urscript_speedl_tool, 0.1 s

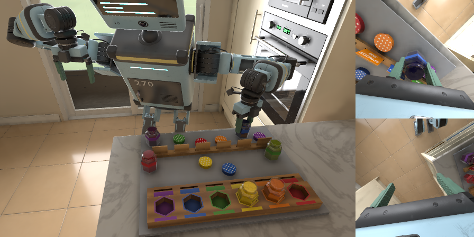R -379 353 762, 0 100 0, 98 0 -20, 110. L 270 542 705, 0 100 -1, 84 0 54, 50. Base. Camera 608, 0 58 82, 100 0 0

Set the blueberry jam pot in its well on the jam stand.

speedl(in_tool([0.000, 0.000, 0.000, 0.00, 0.00, 0.00]), a=5) # right
rq_move(0) # right
speedl(in_tool([-0.082, -0.178, -0.152, 0.01, 0.00, 0.20]), a=5) # left
rq_move(154) # left
set_base([0.000, 0.000, 0.00])
